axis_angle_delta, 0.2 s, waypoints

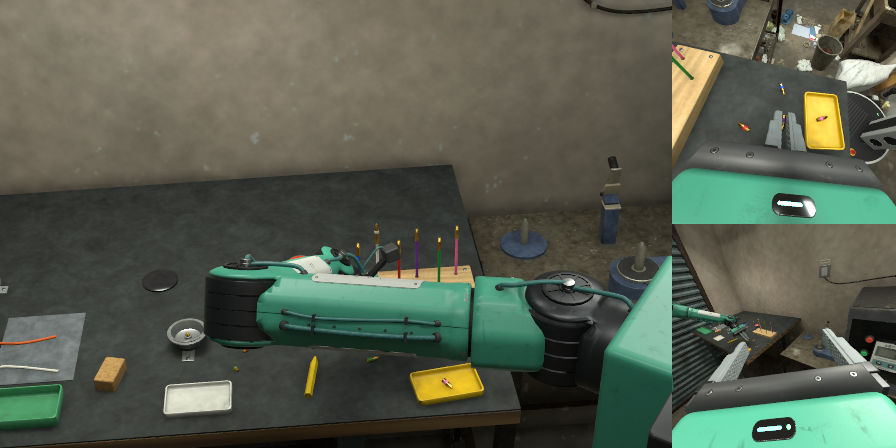R 467 -104 393, 29 96 -7, 96 -28 4, 110. L 323 591 55, 46 -58 -67, -78 -63 0, 7. Camera -932 -113 1280, 68 47 -57, 54 -84 -4

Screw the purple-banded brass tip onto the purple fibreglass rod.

right rotation: 0.67 -0.74 -0.06 0.1
left position: 0.5 0.3 1.1; rotation: 0.90 -0.38 -0.21 3.6; gripper: 0.0
